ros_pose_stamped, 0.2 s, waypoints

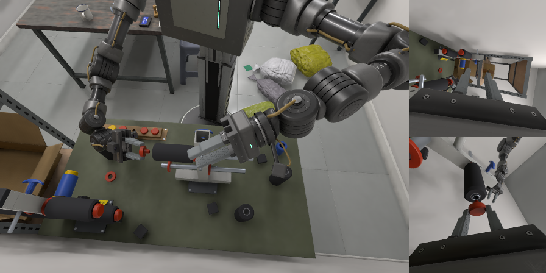R 626 0 299, 3 92 38, -73 -24 64, 36. L 646 223 511, 63 -71 -30, 3 -36 93, 32. Base. Camera 771 290 884, -42 -17 -89, -38 92 0
right_pose: {position: {x: 0.6262, y: 0.0002, z: 0.2993}, orientation: {x: -0.207, y: 0.516, z: 0.760, w: 0.337}}
right_gripper: {position: 0.0363}
left_pose: {position: {x: 0.6462, y: 0.2228, z: 0.5109}, orientation: {x: 0.779, y: 0.202, z: 0.269, w: 0.529}}
left_gripper: {position: 0.0319}
base: {forward: 0.0000, left: 0.0000, turn_left: 0.000}

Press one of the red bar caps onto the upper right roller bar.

right_pose: {position: {x: 0.6263, y: -0.0001, z: 0.2990}, orientation: {x: -0.208, y: 0.516, z: 0.759, w: 0.337}}
right_gripper: {position: 0.0000}
left_pose: {position: {x: 0.6462, y: 0.2229, z: 0.5108}, orientation: {x: 0.779, y: 0.203, z: 0.269, w: 0.529}}
